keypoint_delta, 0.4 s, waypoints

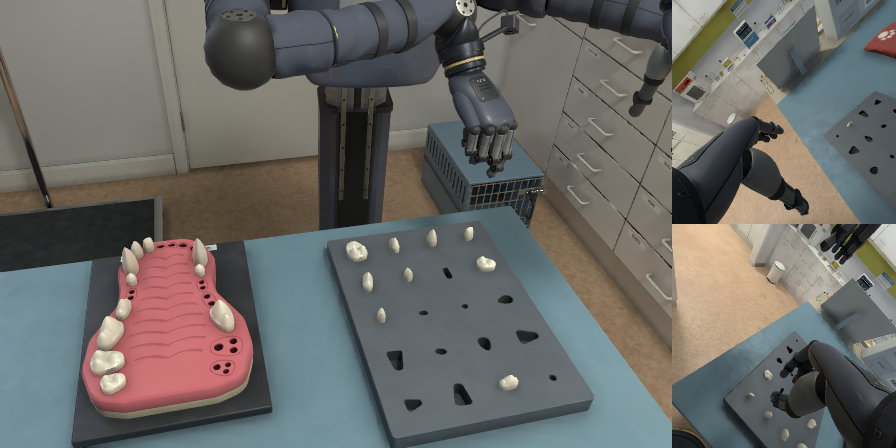R 232 507 781, 0 100 0, 49 0 -87, 12, tips 15 28 125, 15 66 125, 7 43 74, -10 40 66, -21 39 60. L 383 358 621, 0 100 0, -8 0 100, 96, tips 15 12 123, 21 -106 124, 4 -106 125, -13 -107 122, -28 -104 102. Base. Camera 682, 1 63 78, 100 -2 0

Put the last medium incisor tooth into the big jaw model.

R499636499499500505503500497t500500499i499500500m500500500r500500500l500499500 L500500500 B500500500
